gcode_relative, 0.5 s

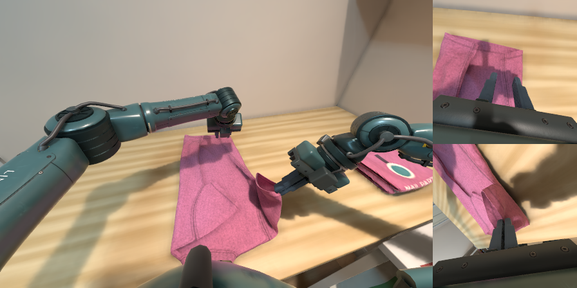R 327 -186 881, 8 55 -83, -31 -78 -55, 3. L 603 -77 854, 51 -3 -86, -4 -100 1, 31. Base. Camera 115 -8 1203, 78 -7 -63, -9 -100 0

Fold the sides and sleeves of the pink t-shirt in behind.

T1 G91 G1 X0.0 Y0.0 Z0.0 A0.0 B0.0 C0.0 S5.2
T2 G91 G1 X38.0 Y0.0 Z-24.8 A0.1 B-3.9 C-3.0 S31.3
